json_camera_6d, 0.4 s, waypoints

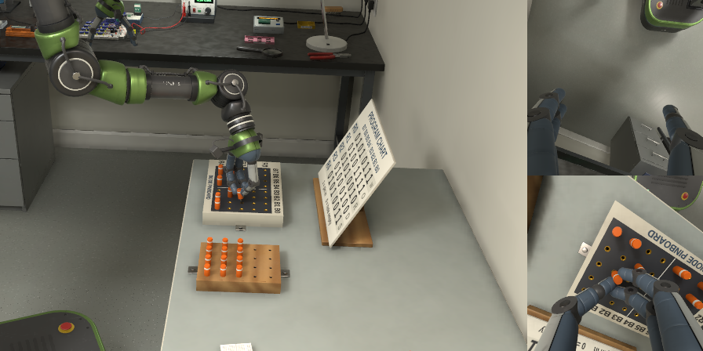R -49 32 1684, -5 88 47, -59 -41 70, 0, tips 0 -7 143, 12 12 146, -12 -1 142. L -491 -430 2346, -5 88 47, -91 15 -39, 126, tips 0 75 145, 12 -74 147, -12 -74 147. Base. Camera 895, 5 -88 -47
{"right": {"position": [-0.049, 0.032, 1.684], "rotation": [-0.804, 0.244, -0.542, -0.592, -0.407, 0.695], "gripper": 0.000, "thumb": [0.000, -0.007, 0.143], "index": [0.012, 0.012, 0.146], "middle": [-0.012, -0.001, 0.142]}, "left": {"position": [-0.491, -0.430, 2.346], "rotation": [0.414, 0.448, -0.792, -0.909, 0.155, -0.388], "gripper": 0.126, "thumb": [0.000, 0.075, 0.145], "index": [0.012, -0.074, 0.147], "middle": [-0.012, -0.074, 0.147]}, "base": [0.000, 0.000, 0.000]}

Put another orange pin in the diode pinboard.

{"right": {"position": [-0.044, 0.051, 1.690], "rotation": [-0.804, 0.244, -0.542, -0.592, -0.408, 0.695], "gripper": 0.000, "thumb": [0.000, 0.007, 0.136], "index": [0.012, -0.011, 0.135], "middle": [-0.012, -0.008, 0.137]}, "left": {"position": [-0.491, -0.429, 2.346], "rotation": [0.414, 0.449, -0.792, -0.909, 0.155, -0.387], "gripper": 0.126, "thumb": [0.000, 0.075, 0.145], "index": [0.012, -0.074, 0.147], "middle": [-0.012, -0.074, 0.147]}, "base": [0.000, 0.000, 0.000]}
